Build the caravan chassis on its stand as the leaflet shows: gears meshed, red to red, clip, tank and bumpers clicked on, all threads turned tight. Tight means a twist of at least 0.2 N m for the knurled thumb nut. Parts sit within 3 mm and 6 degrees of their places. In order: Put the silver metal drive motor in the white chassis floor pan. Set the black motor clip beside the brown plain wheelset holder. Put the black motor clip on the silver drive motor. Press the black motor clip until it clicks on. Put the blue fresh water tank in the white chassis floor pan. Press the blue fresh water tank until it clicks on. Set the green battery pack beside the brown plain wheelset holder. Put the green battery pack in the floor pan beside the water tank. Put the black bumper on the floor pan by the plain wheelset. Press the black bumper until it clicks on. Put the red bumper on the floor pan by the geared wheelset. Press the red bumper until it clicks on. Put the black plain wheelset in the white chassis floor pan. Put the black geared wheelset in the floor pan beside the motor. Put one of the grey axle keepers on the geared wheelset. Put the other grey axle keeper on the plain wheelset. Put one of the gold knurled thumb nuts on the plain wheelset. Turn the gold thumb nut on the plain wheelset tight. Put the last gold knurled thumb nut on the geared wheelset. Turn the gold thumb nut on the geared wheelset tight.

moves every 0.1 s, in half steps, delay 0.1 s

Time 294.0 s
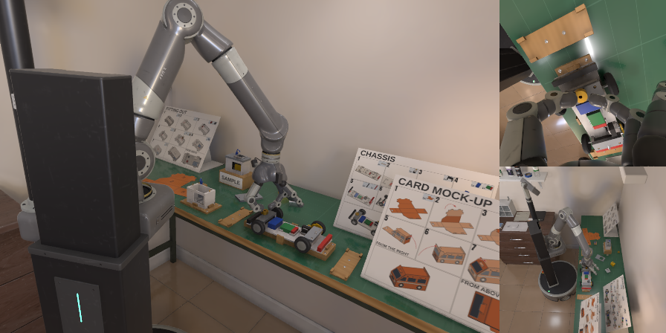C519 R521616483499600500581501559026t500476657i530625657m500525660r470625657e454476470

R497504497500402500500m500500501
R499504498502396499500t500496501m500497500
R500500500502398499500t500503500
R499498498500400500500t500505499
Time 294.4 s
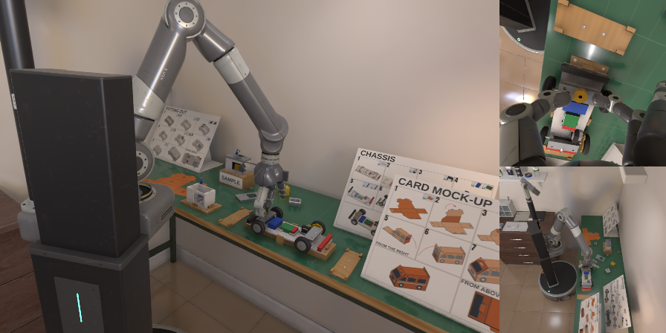C519 R521616482500600500517500599032t500469658i530625657m500525660r470625657e455475465

R499498498500400500500
R502500499500406500500
R502500499500444500500
R500500500500482500500
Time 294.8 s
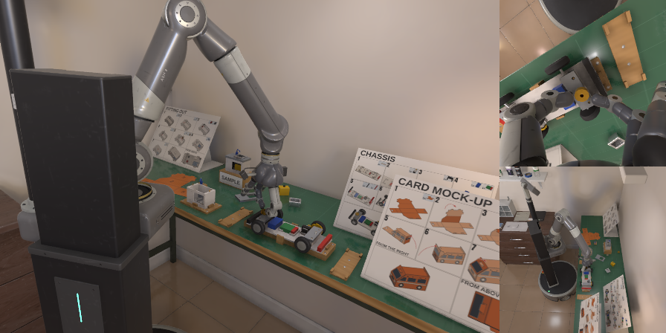C519 R521616482500600500454500589028t500473658i530625657m500525660r470625657e457475462

hold
hold
R498500501
R496500500
hold
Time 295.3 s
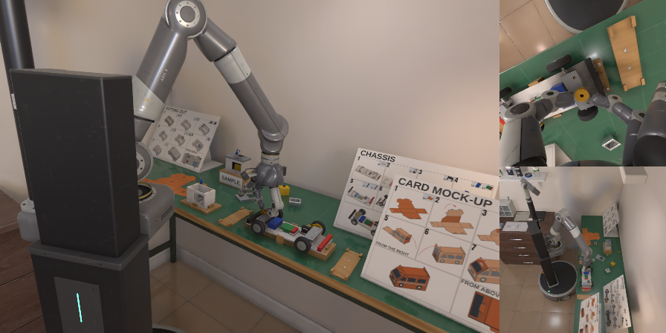C519 R521616482500600500454500589028t500473658i530625657m500525660r470625657e456475462

hold
hold
Rt500506500m500492500
Rt500500499m500497499r500499501
Rt500505497i500497502m500490495r500495504
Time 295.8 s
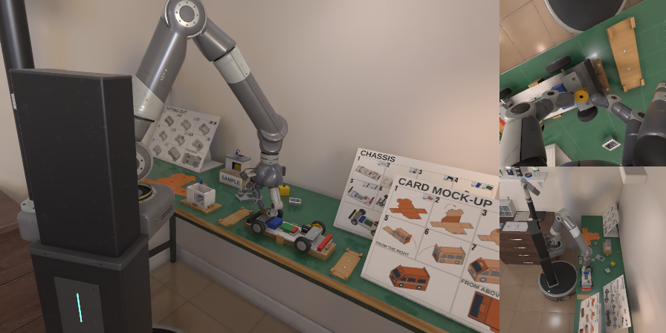C519 R520616482500600500454500589021t500476658i530625657m500520660r470625657e456475462

Rt500498500i500499500m500495500r500499500
Ri500501499m500497502r500501499
Rt500503499i500501500m500496499r500501499
Rt500509496i500496504m500488493r500496504
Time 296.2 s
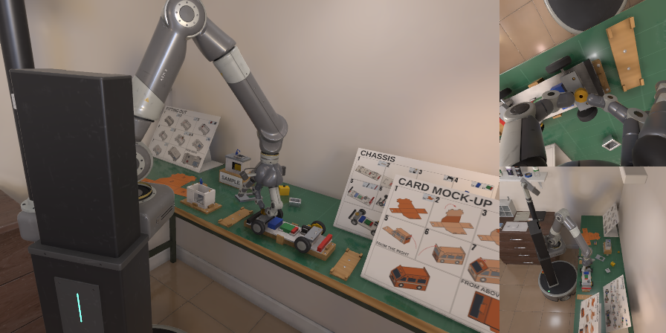C519 R520616482500600500454500589019t500475658i530625657m500517660r470624657e456475462

Rt500515492i500493506m500480486r500493506
Ri500490508m500478486r500492506
Rt500517492i500492506m500476485r500492506
R500500500500524500500i500495504r500492506
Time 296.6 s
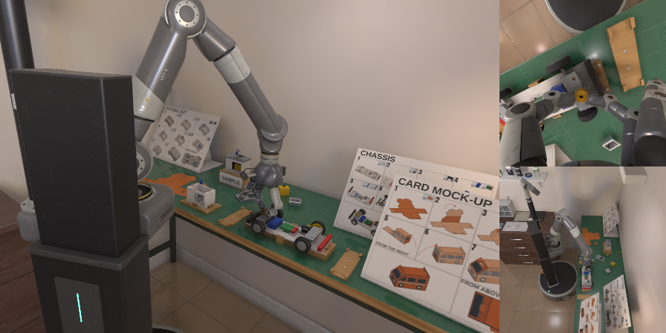C519 R520616482500600500454500589018t500476657i530611668m500517660r470615664e456475462

R500500500500568500500i500498501r500492505
R500500500500596500500i500499500m500475484r500492505
R500500500500604500500r500492505
R500500500500604500500i500495503r500492505
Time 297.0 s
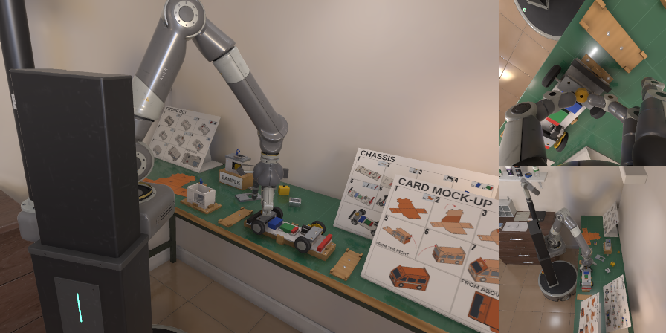C519 R521616482500600500517500599018t500477658i530608670m500518660r470606671e455475465

R500502500500604500500i500493504r500492505
R500502500500606500500
R500500500500604500500
R500500500500604500500i500496502r500499500
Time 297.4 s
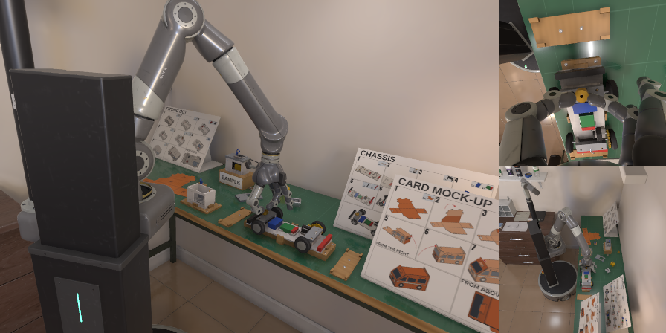C519 R521616482499600500583501555018t500477658i530601674m500518660r470598675e454476470

R498500501500604500500
R498500501499604498500
R497500499499604498500i500497501r500498501e486508536
R498500501500604500500
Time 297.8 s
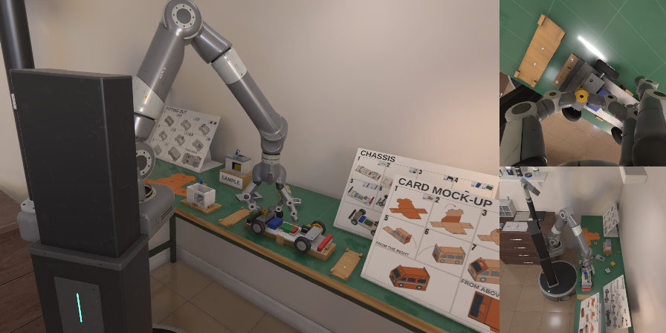C519 R521616481500600500597500477018t500477658i530598675m500518660r470597675e451477476

R498502501498604501500
R498500501498604501500i500498501
R498500501500604500500
R496502501499604498500
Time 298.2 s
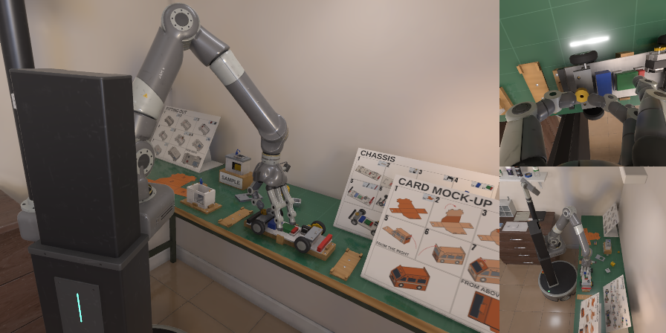C519 R521616481499600500550501414018t500477658i530595676m500518661r470596676e449480485

R496502500497604499500
R496500500498604501500
R496502500498604501500
R496502501498604501500
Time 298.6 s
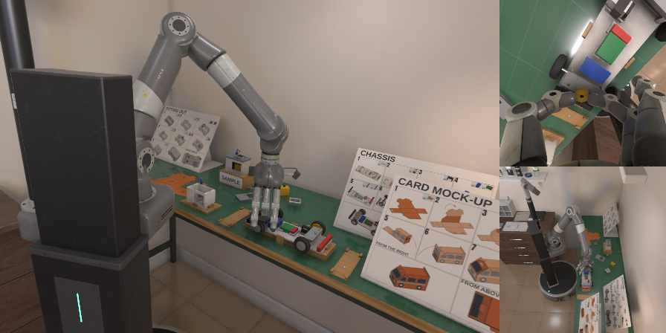C519 R521616481499600500471500404017t500477658i530595677m500518661r470596676e445485496

R496500501498604501500
R496500501500604500500
R498502501500604500500t500515491m500476484
R498502501498604501500
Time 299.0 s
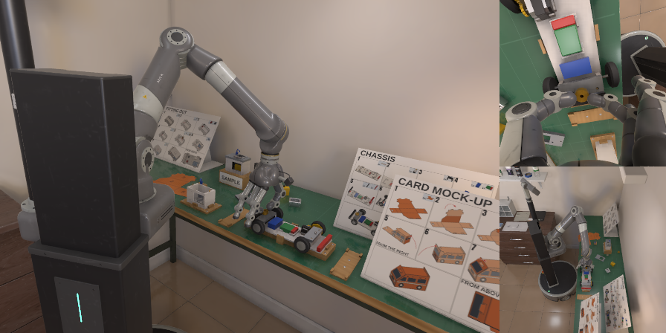C519 R520616482500600501411500455017t500477658i530595677m500518661r470596676e441495510

R498500501498604501500
R498500501498604501500
R498500501498604501500
R498500501498580501500
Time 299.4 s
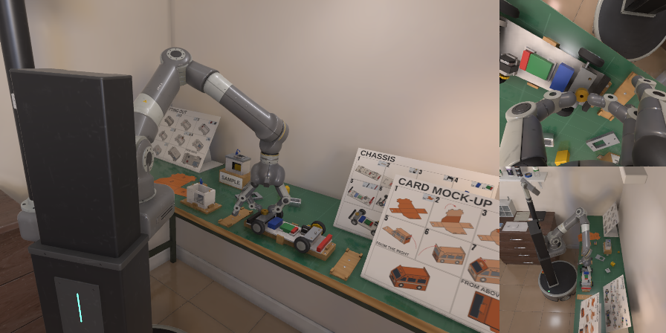C519 R520616482500600500406500534017t500477658i530595677m500518661r470596676e438510523

R498500501501538502500
hold
hold
Rt500511494m500481489
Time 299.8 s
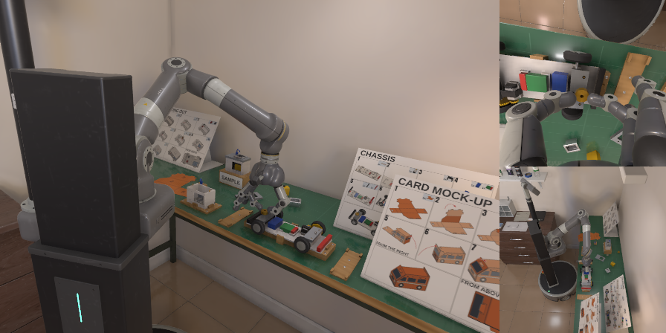C519 R520616482500600500413500550018t500477658i530595677m500518661r470596676e438514525

Rt500504498m500493497
R497502499t500499500m500501500
Rt500498500m500502500
Rt500496500m500504500
R500502500t500495500m500505500
Rt500497500i500515492m500505500r500514492
Rt500499500i500520488r500517490
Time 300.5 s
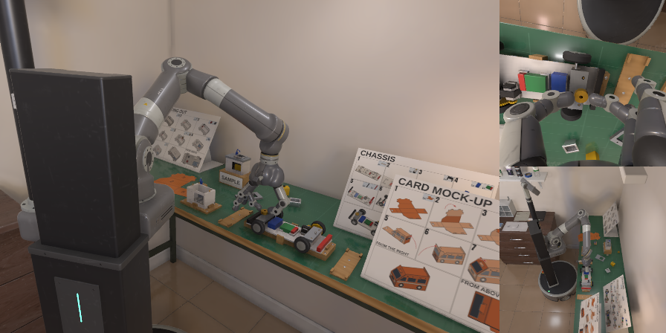C519 R520616482499600500413499549025t500473658i530595676m500522661r470596676e438514525

Rt500501500i500521487r500516490
Ri500516489r500516489
R500500500500492500500i500511492m500500499r500513490
R499500498500454500500i500506494r500509492
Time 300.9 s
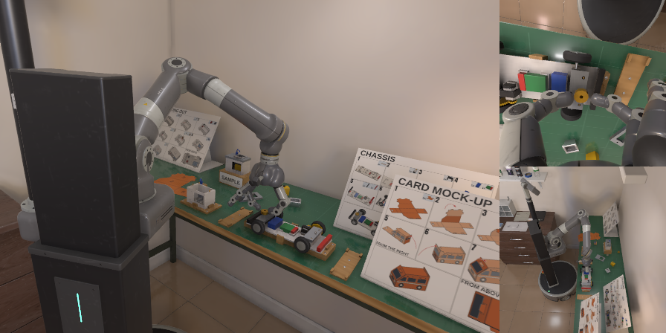C519 R520616482499600500412499548028t500473658i530620662m500524661r470618663e438513525

R499498498500416500500i500503497e505440457
R501498497500400500500i500503497r500503497
R502498499502398499500i500503497r500503497
R500500500502396499500r500503497
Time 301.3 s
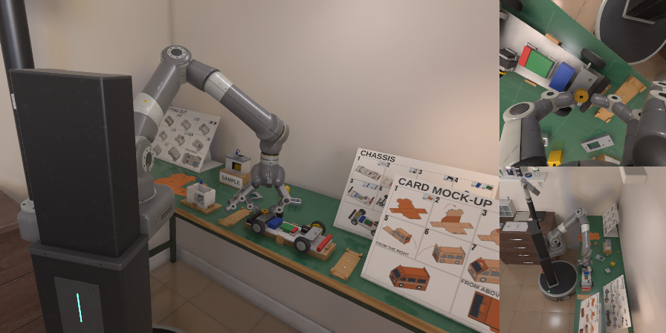C519 R520616482499600500401499487027t500473658i530621660m500524660r470619662e441500514

R499500498500396500500i500503497
R499498498500398500500i500503497r500503497
R502498499500398500500i500503497
R502500499502398499500
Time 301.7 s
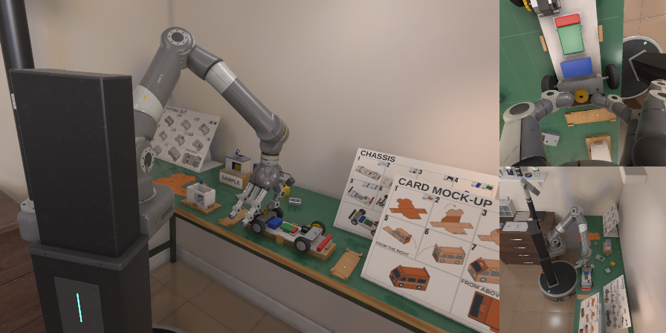C519 R520616481499600500441499419027t500473658i530619662m500524660r470616664e444489501

R500500500502398499500i500503497
R500498500500398500500i500503497r500506495
R502498499500396500500i500503497
R502500499502398499500i500504496
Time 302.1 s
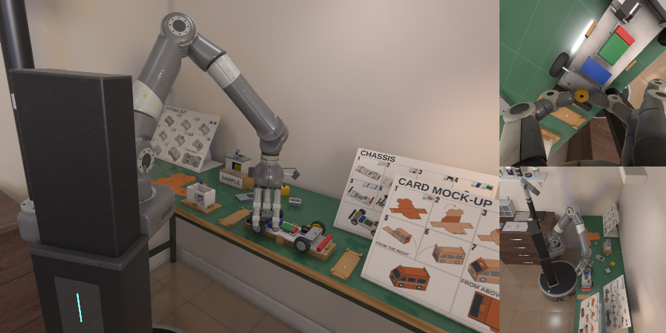C519 R520616481499600500518500402027t500473658i530616664m500524660r470617664e447482489

R500500500502398499500r500505496
R501498502500398500500i500506495r500505496
R501498502500398500500r500505496
R501500502501396502500r500504496
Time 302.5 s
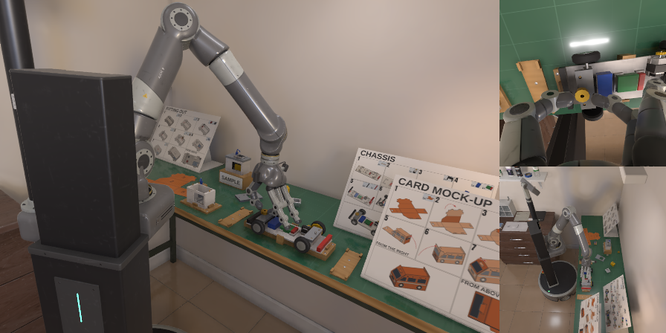C519 R521616482500600500583500444027t500473658i530616664m500524660r470622660e450478479

R500500500501398502500i500505496
R500500500500398500500i500505496r500503497
R498500501500396500500i500505496
R498500501502398499500i500504496
